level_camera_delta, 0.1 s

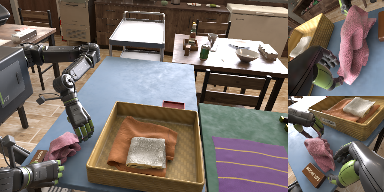R -303 625 539, -33 68 65, 93 13 34, 40, tips 15 19 124, 21 74 125, 4 74 126, -12 74 122, -28 76 109. L -234 643 719, 7 100 6, -58 0 81, 32, tips 15 -24 124, 21 -70 125, 4 -71 125, -12 -71 121, -28 -73 109. Base. Camera 667, 3 52 85, 100 -5 0

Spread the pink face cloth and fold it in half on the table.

R499503503500500500499t500500500i500500500m500500500r500500500l500500500 L500501500500500500501t500500500i500500500m500499500r500500500l500500500 B500500500
